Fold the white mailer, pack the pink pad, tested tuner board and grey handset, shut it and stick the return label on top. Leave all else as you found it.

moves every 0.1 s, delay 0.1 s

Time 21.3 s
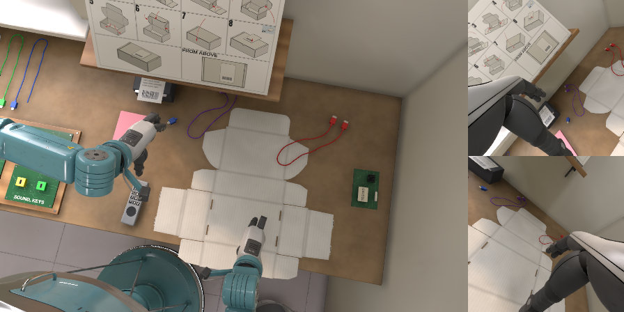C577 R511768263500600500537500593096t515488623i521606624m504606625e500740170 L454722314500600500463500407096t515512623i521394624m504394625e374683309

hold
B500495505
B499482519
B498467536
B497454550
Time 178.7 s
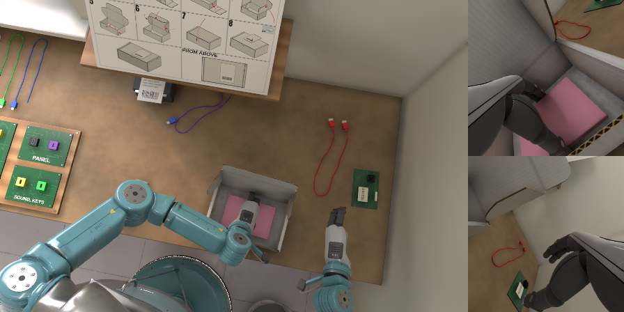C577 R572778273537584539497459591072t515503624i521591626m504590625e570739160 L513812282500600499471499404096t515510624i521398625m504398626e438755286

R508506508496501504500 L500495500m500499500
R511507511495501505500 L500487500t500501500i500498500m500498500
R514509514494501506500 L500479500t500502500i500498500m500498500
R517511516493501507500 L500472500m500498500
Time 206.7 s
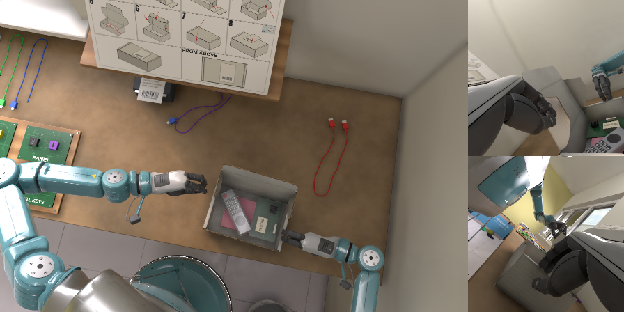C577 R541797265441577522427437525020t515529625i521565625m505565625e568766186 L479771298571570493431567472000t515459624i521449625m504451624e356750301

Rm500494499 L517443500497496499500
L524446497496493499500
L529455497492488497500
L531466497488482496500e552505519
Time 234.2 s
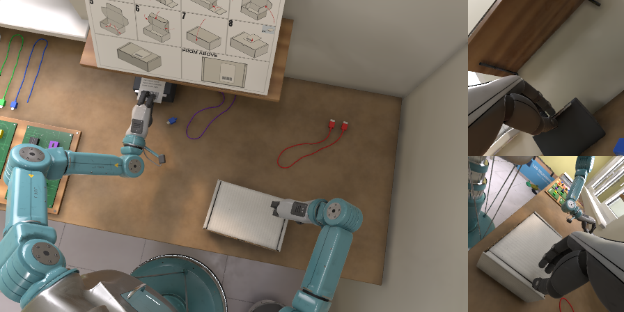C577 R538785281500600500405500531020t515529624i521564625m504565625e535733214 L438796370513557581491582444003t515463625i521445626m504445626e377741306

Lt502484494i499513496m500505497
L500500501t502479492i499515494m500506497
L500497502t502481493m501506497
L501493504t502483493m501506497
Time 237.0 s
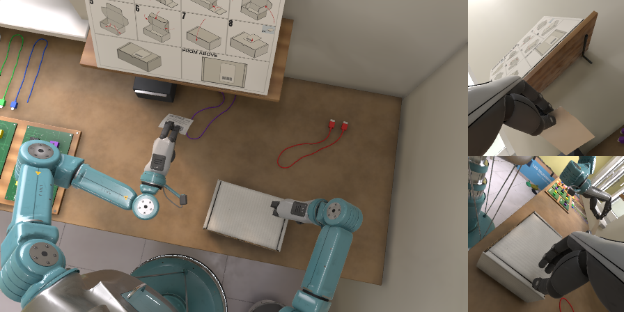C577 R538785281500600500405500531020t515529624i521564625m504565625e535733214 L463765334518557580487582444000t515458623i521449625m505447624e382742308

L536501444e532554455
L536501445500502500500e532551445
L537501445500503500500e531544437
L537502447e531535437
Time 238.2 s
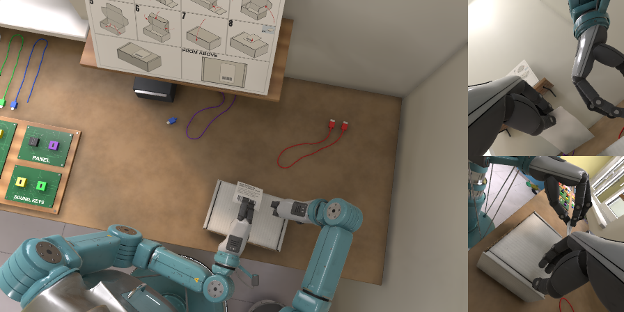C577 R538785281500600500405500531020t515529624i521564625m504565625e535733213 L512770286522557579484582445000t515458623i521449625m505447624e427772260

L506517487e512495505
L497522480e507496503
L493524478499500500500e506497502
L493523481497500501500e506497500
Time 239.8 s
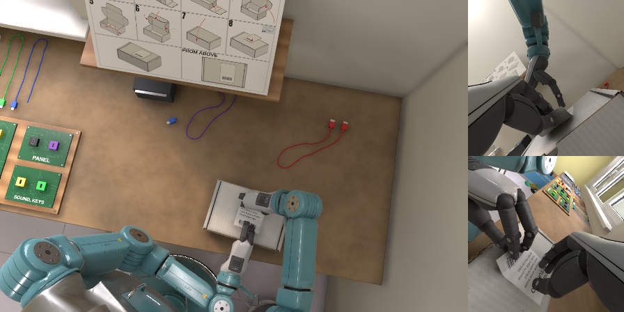C577 R516791288500600499405500531020t515529624i521564625m504565625e530738214 L512790272521564573482577438000t515459623i521449625m504447624e434770258

R500512500e499500501
R500510500e499500501
R501508500e499500500
R501508499e499501500
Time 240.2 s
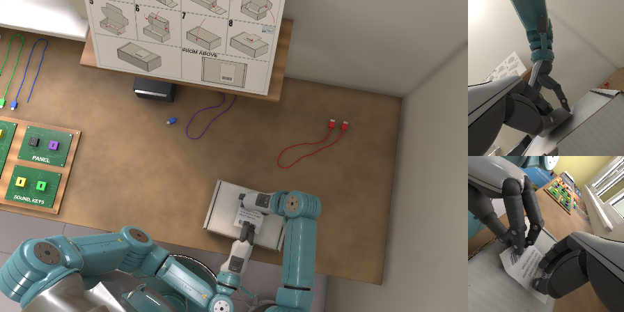C577 R516794288500600500405500531019t516529624i521563625m504564625e530737215 L512790272521564574482577438000t515459623i521449625m504448624e434770259

R501508499500500500500i500502501m500501501
hold
Rt499500500m500502501 Lt503489496i499510495m500504498
Ri500503501 Lt501496499i500503499m500501500
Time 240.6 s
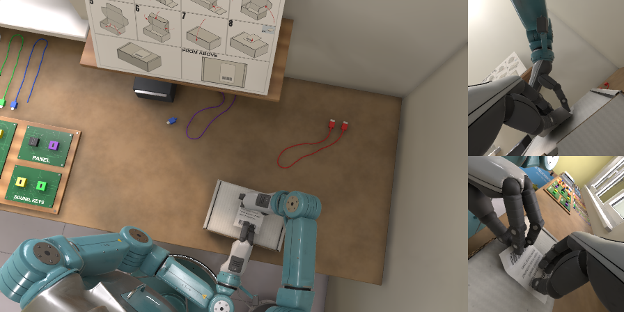C577 R516794288500600500405500531019t516529624i521563625m504563625e530737215 L512790272521564574482577438000t515459623i521449625m504448624e434770259

L501499500t500501500i500499500m500499500
Rt498501500 L501498500t500501500i500499500m500499500
Rt498501500i500504501m500503501 L501497501t500502500i500498500m500498500
Rt498501501 Lt500502500i500497500m500497500
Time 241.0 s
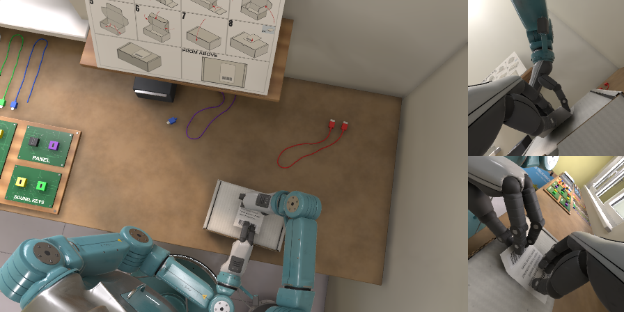C577 R516794288500600500405499531019t516529624i521563625m504564625e530737215 L512790272521564574482577438000t515461624i521448625m504446624e434770259

Lt501506500i500493500m500494500
Ri500504502 Lt501511500i500489500m500491501
Rm500502501 Lt501512500
Rt497499500 Lt501510500
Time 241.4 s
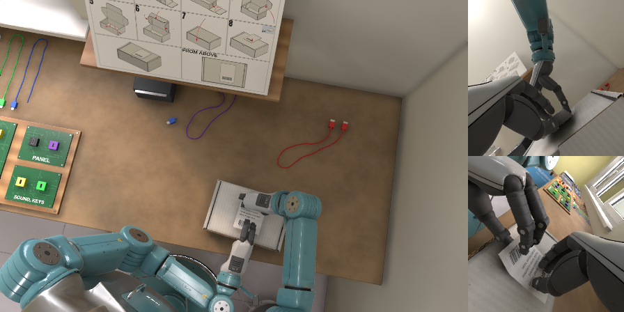C577 R516794288500600500405500531019t516530625i521563626m504565625e530737215 L512790272521564574482577438016t515469624i521439625m504439625e434770259

Ri500505501 Lm500498500
Rm500501501 L500500499
L499500497
Ri501506501 L499500495t501500500
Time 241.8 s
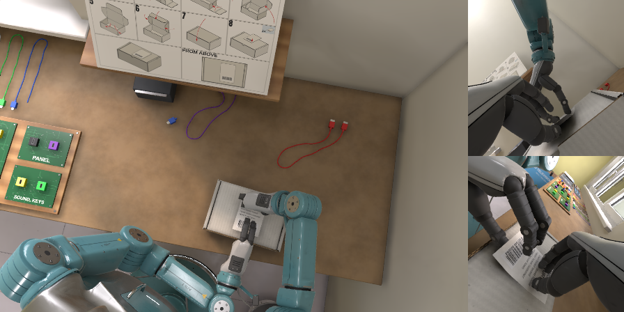C577 R516794288500600500405499531020t516529625i521563625m504565626e530737215 L512790272521564574482577438026t515476624i521435625m504436625e434770259

Rm500501501 L498499492t500499500
Rm500500501 L498499489t500499500
Ri500505501 L497499488t499497500
Rt497499499 L497500491t499496500
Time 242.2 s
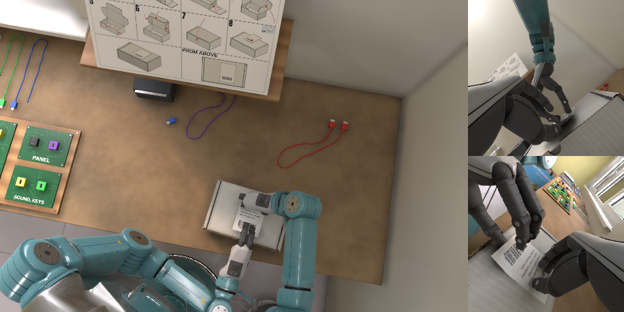C577 R516794288500600501405500531020t516529625i521565626m504565626e530737215 L511789269522564574482577438025t516475624i521435625m504435625e434770257

L497500491
Rt497500499 L498501491
L498501490
Rt499500500m500501500 L498500491
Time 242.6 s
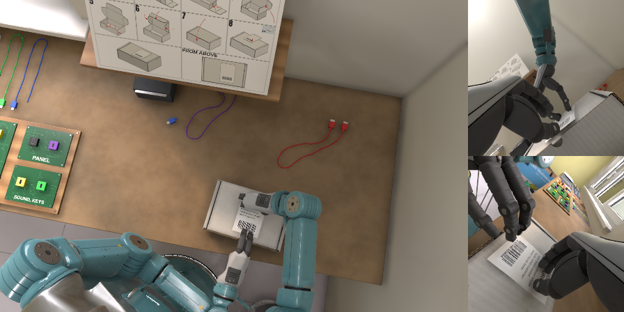C577 R516794288499600501405499531020t513529624i521565626m504564625e530737215 L510789264521564574482577438021t515471624i521435625m504435625e434771254

hold
Rt500500501
Rt501500501 L500501501
hold
Rt502499500i500504500
hold
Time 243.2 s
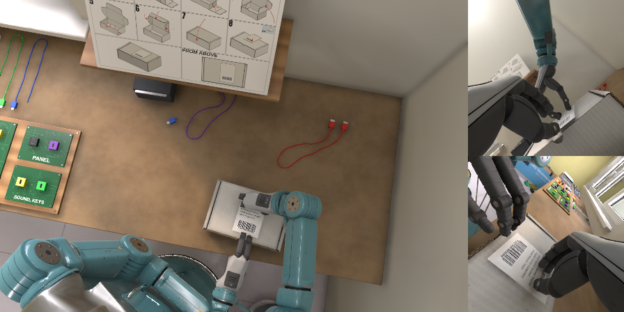C577 R516794288499600501405499531020t513530624i521565626m504565625e530737215 L509789263521564574482577438021t515471624i521435625m504435625e434771253

Rt503499501
Rt503499501i500503501
Rt502502500i500499500
Rt502507498i500495499m500497499
Rt502510497i500493498 L501501501
Rt502508498i500494499
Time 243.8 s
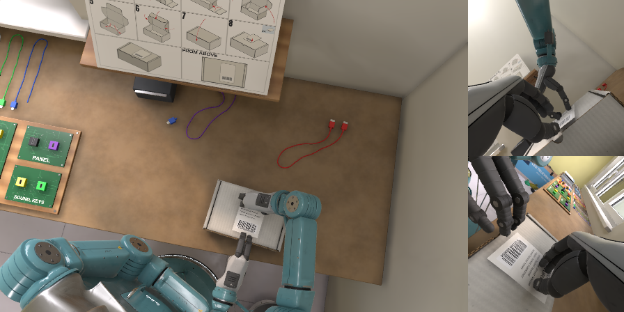C577 R516794288500600501405500531020t514530624i521566625m504565625e530737215 L509789263521564574482577438021t515471624i521435625m504435625e434771253

Rt501503499 L499497502496500501500
Rt500491502i500501501m500503501 L496491503491500503500
Ri500501501 L491485506482500506500e493501513
L487478510474501508500e493500519
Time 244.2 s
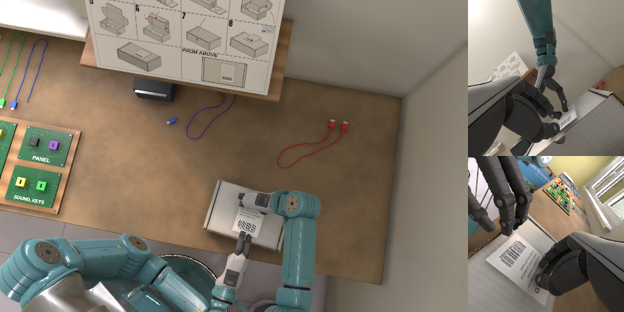C577 R516794288499600501405499531012t515536622i521564625m504563624e530737215 L508788263520569569481572434021t515471624i521435625m504435625e433771254

Ri500501501m500501501 L481478519471503510500e483504515
Rt500496501m500501501 L474483529472506510500e470509505
R502502494t500496502i500501501 L468491538477509509500e460511503
R501493488t500496502 L464497546481512508500e457507515
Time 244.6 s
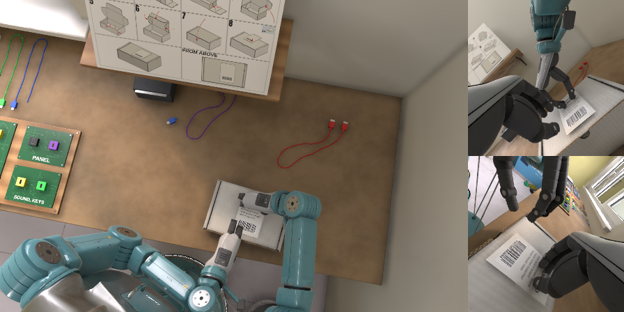C577 R516794288499600501405499531018t515531623i521564625m504564625e530737215 L500781269512593536469537413021t515471624i521435625m504435625e425773260

R498492481 L465500547485512507500e461501527
R494497476t500501500 L469499544488510506500e468496530
R494507479t500502499i500499500 L477499535491507505500
R497509490i500499499 L488500521495504503500
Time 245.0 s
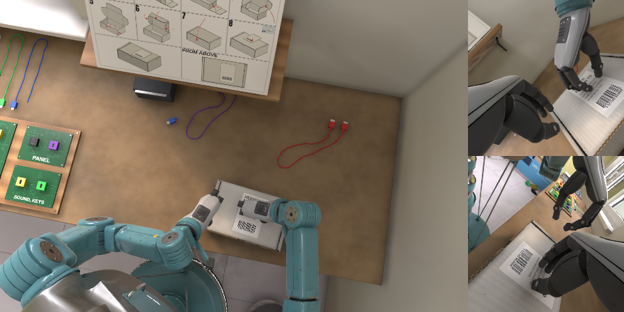C577 R515792281500600500405500531023t515527625i521565626m504565626e535742207 L485780287506599511452512413021t515471624i521435625m504435625e409774269

hold
R500501500
L500500500
hold
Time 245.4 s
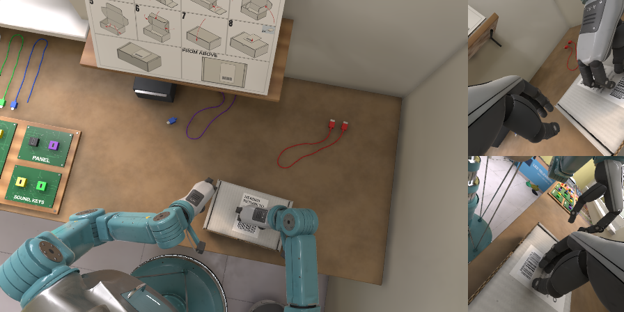C577 R514794279500600500405500531020t515529624i521564625m504565625e536744204 L482780292503600506449507414021t515471624i521435625m504435625e406773272

R500500500
R500503500 L499500502499500500500
R500506500 L497500505498501500500
R500507500 L497500505
R501506500
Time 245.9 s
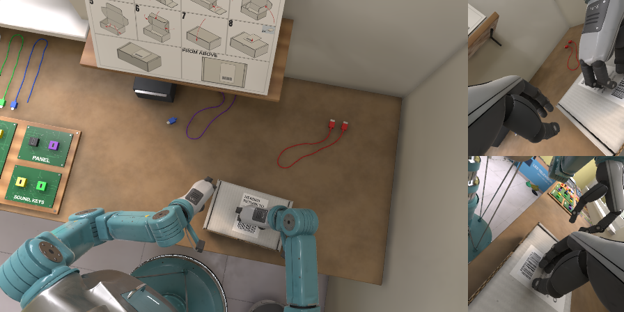C577 R514794279500600500405500531020t515529624i521564625m504564625e536744204 L481780293503600505448506415021t515471624i521435625m504435625e406773272

R500499497m499501500
R499491494
R497491489
R496498486
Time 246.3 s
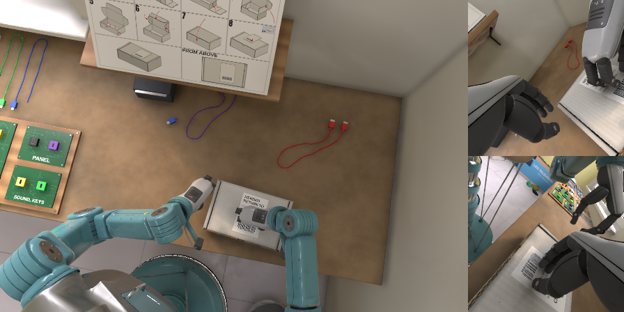C577 R514793277500600500405500531020t515529624i521564625m504565625e537744203 L481780294503600504448505415021t515471624i521435625m504435625e405773273

R496508489m501500500
R499513496
R500511500
hold
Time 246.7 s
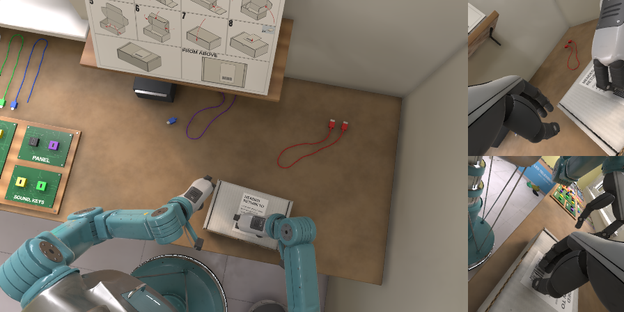C577 R513794273500600500405500531020t516529624i521564625m504565625e538746199 L481780294503600504448506415021t515471624i521435625m504435625e405773273

L501501500500500501500
hold
Rt499500500m499500501
Ri500500501 L500500501
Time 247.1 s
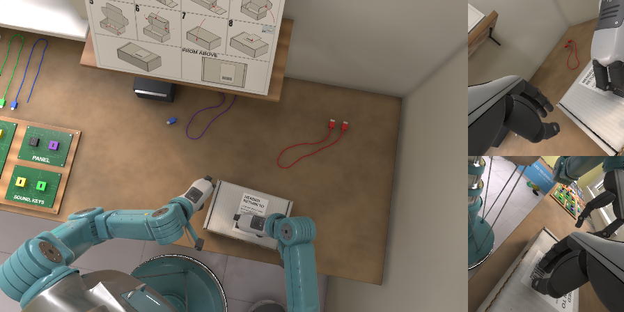C577 R513794274500600500405500531020t516529624i521564625m504565625e538746199 L481780294503600505448505415021t515471624i521435625m504435625e406773273

R500505499t498498500i500503501m499503501 Lt500502500i500498500m500497500
R500501499t498491500i500510500m500510501 L498500503500502500500t500508500i500492500m500492500
R500494499t498484500i500519500m500516501 L496499505500504500500t500513500i500487500m500487500
R504483497500503501500t499478499i500525499m500519500 L492498508500508500500t500516500i500484500m500484500
R512473495501506502500t501482500m500520499 L487496511500513500500t500517500i500483500m500483500
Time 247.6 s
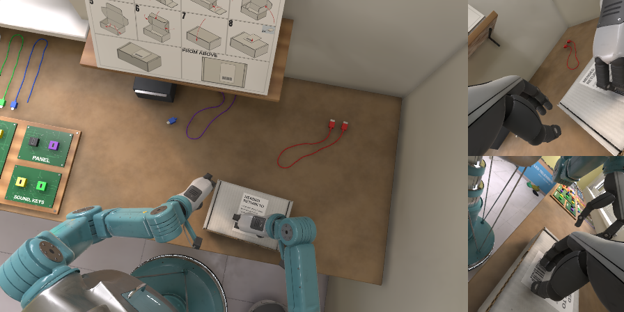C577 R513793273500600500405500531037t514521624i521574625m504573626e538746199 L480780295503600504446505416036t515478624i521428626m504428625e404773274

R527473488503513504500t501484500i500514500m500517499 L485495514500516500500t500518500i500482500m500483500
R541477481505520505500t501485500i500512501m500516500 L484495516500517500500t500518500i500482500m500483500
R550482475506526507500t500486499i500513500m500514500 L484495515500516500500t500516499i500485499m500484500
R554483473506528508500 L485495514500515500500t500511499
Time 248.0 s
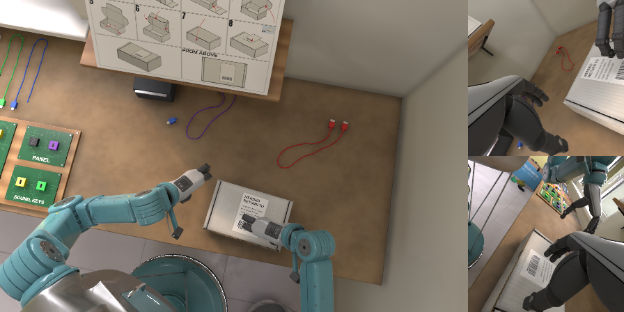C577 R523783269496600505413494548084t515498624i521597626m504596625e545745188 L474778300504600504429505430081t515501624i522404626m504405626e393769280

R554484473506528508500 L488497511500512500500i500497499
R552485474506526507500e509495451 L492498508500508500500
R542489479505521505500 L496499504500504500500
R529492486503515503500
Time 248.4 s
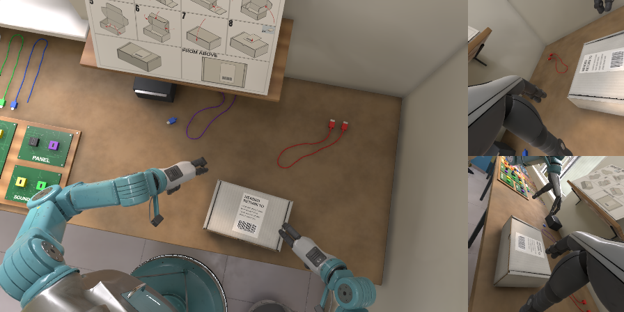C577 R545776258489598517440480577096t515489623i521603625m504605625e550745166 L469776305504600503418505444096t515511623i522397625m504395625e383764285

R515496494501508502500
R505499498
hold
hold
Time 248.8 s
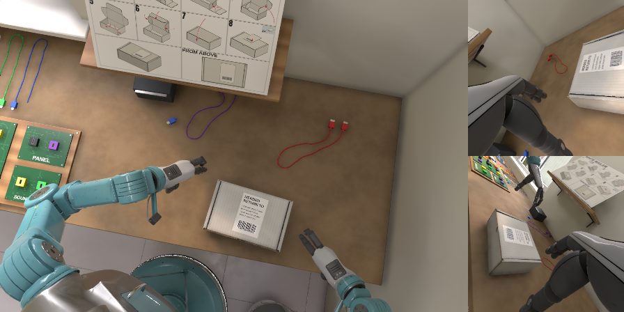C577 R553773254488597521452476584096t515489623i521603625m504605625e551744159 L469776305504600503417505444096t515512623i521398626m504395625e382763285

hold
hold
L499500499
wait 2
L500500500
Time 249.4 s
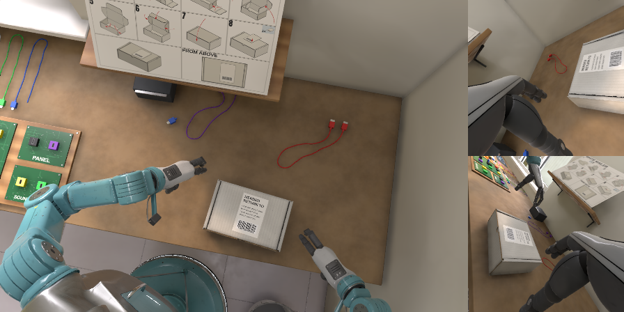C577 R553774254488597521452476584096t515489623i521603625m504605625e551744159 L468776305504600503417505444096t515512623i521398626m504395625e382763285

hold
hold
hold
hold
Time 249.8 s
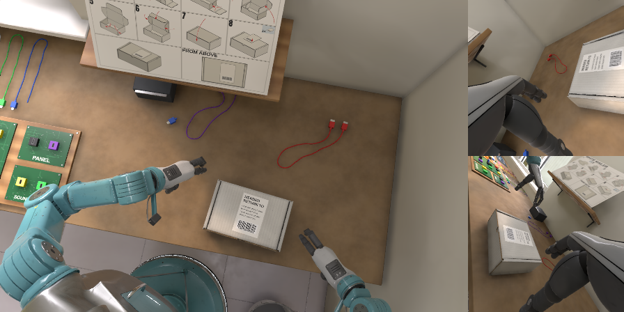C577 R553774254488597521452476584096t515489623i521603625m504605625e551744159 L468776305504600503417505444096t515512623i521398626m504395625e382763285

hold
hold
hold
hold
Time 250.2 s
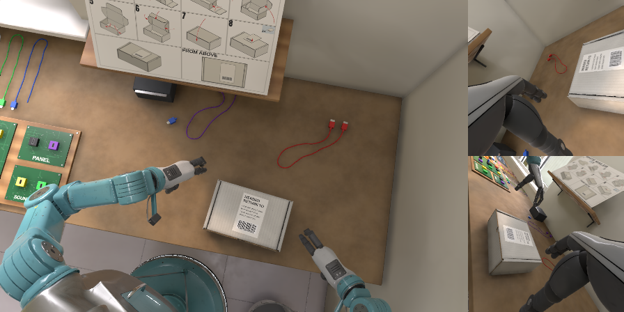C577 R553774254488597521452476584096t515489623i521603625m504605625e551744159 L468776305504600503417505444096t515512623i521398626m504395625e382763285

done
